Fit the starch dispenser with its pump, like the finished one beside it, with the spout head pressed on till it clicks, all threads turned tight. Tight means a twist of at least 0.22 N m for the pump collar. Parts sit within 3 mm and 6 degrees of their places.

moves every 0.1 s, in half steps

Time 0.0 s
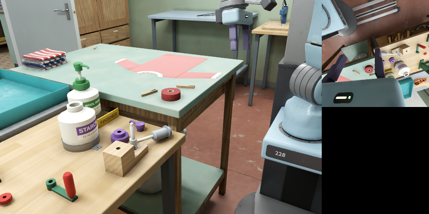C526 R547544423504596473440481422072e622479457

hold
B504500500
B515500500
B530500500
B543500499
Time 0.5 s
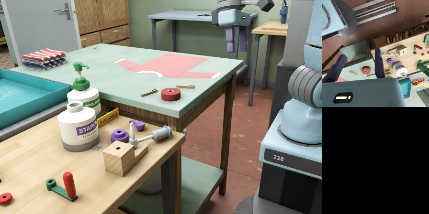C526 R543544418504596473440481422072e619479452

B551500499
B555500499
B554500499
B550500499
B540500499
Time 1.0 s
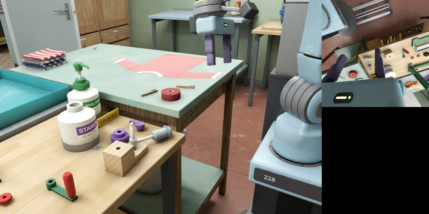C526 R527544394504596473440481422072e603479428

B527500500
B512500500
hold
hold
hold
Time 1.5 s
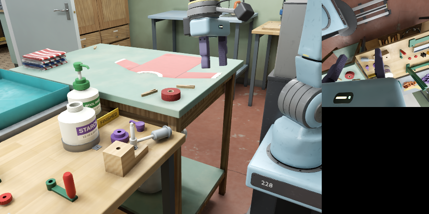C526 R524544389504596473440481422072e599479422

hold
hold
R497508507503496501477
R494520516506488501500
R488538529509478503500
R485554542514470507500
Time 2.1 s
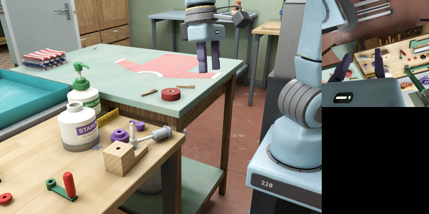C526 R522547391505597476445483418059e597479422

R479568555518462512500
R475576563519456514500
R474580566519452514500
R472580567520454515500
R471580565518454519500
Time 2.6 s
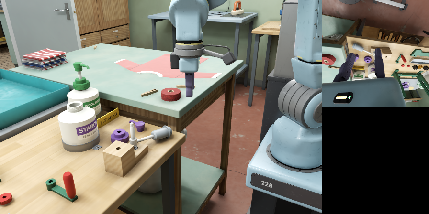C526 R516569409498600495487495401049e588480420

R471580565514452522500
R472580562513454523500
R472580562513454523500
R474570554509458520500
R475562546506464520500
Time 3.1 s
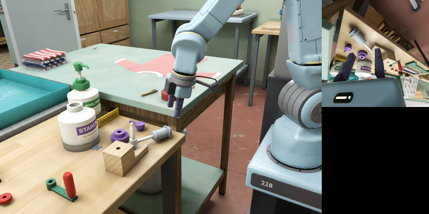C526 R509589424481598502527507404049e575482419

R478554539503468519500
R481542529503474515500
R484534523501480512500
R483532518501482512500
R486530514501484509500
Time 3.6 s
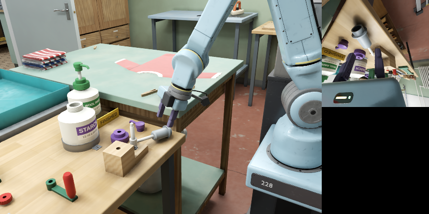C526 R503602432468595498549514414049e564486429

R487522506500488507500
R489514502501492504500
hold
hold
hold
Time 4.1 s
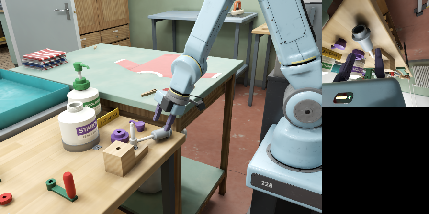C526 R501606434464593496555517419049e561488435

hold
R496506501
R490512499500502500500
R482522498
R479528497502502499500
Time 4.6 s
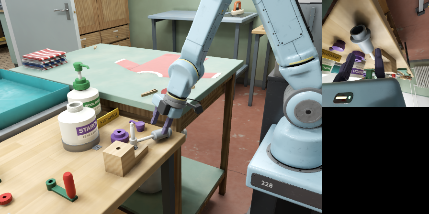C526 R499608434464593496554517418049e557489436

R478532500
R482530502
R489522505
R492514503
hold
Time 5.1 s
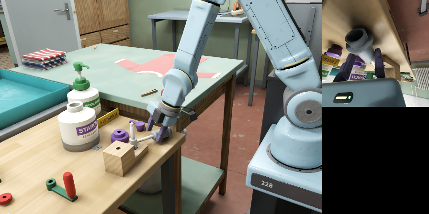C526 R495615434465593497554518418049e549494438

R498502501
R500500500500500500460
R500500500499500498460
R500500500499500498460
R500500500500500500460
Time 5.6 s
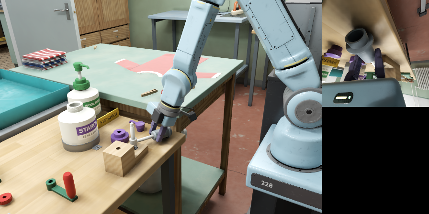C526 R494615435465594496554517418031e548494438

hold
hold
hold
hold
R500492500500504500500
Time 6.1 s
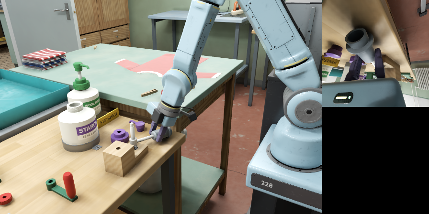C526 R495615435465594497554517418030e548494438

R498482501499508498500
R495478503499520496500
R492478506500532493500
R489480502499540491500
R489482505496544491500e496500430
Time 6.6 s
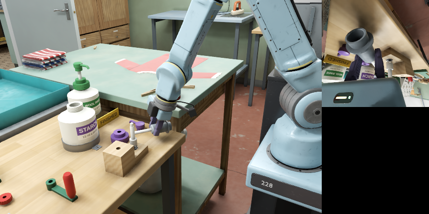C526 R493610435470595504531513406030e550492424

R489486505495548489500e491504441
R489490505495550489500
R488496503495552489500
R488502503493552490500
R486508504492550491500
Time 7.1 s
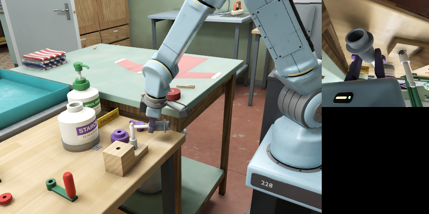C526 R490608437483598509485506401030e546495410

R486512504490550492500
R488518503491550494500
R489520502492546496500
R489522502493534497500
R494526502493522497500
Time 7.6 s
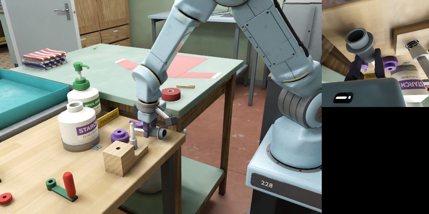C526 R486614437491599506448501415030e538501405

R498524501
R500516500498504501517
R500508500
hold
hold
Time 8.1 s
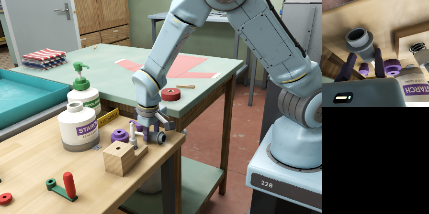C526 R486617438491599505445499417047e535503406

hold
hold
R498494494
R498484489502500499500
R506464487506500501500
R516452484509498503500
